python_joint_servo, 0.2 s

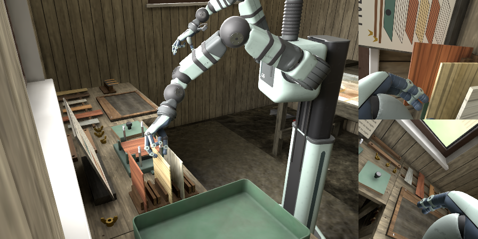R joints 157 -15 -62 117 -60 -17 -10, 437 -353 361, 0 0 -100, 100 0 0, 81, tips 13 -11 103, 20 89 104, 5 90 105, -9 34 56. L joints 123 5 20 85 56 -2 -9, 584 310 164, -20 47 -86, -93 -36 2, 21, tips 12 -22 104, 20 -56 106, 5 -56 106, -9 -34 55. Torso joints 748. Base. Camera 569 1078 611, -6 -92 -40, -100 8 -3
right.servo_j([2.734, -0.257, -1.089, 2.042, -1.050, -0.297, -0.170])
right.gripper.move(0.081)
right.move_thumb(0.013, -0.011, 0.103)
right.move_index(0.020, 0.089, 0.104)
right.move_middle(0.005, 0.090, 0.105)
right.move_ring(-0.009, 0.034, 0.056)
left.servo_j([2.148, 0.091, 0.346, 1.488, 0.978, -0.031, -0.164])
left.gripper.move(0.021)
left.move_thumb(0.012, -0.022, 0.104)
left.move_index(0.020, -0.056, 0.106)
left.move_middle(0.005, -0.056, 0.106)
left.move_ring(-0.009, -0.034, 0.055)
torso.move(0.748)
base.move(0.000, 0.000, 0.000)

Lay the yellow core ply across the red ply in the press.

right.servo_j([2.734, -0.258, -1.090, 2.043, -1.050, -0.297, -0.171])
right.move_thumb(0.013, -0.010, 0.103)
left.servo_j([2.125, 0.089, 0.342, 1.485, 0.972, -0.015, -0.150])
left.gripper.move(0.010)
left.move_thumb(0.013, -0.027, 0.104)
left.move_index(0.020, -0.050, 0.106)
left.move_middle(0.005, -0.050, 0.106)
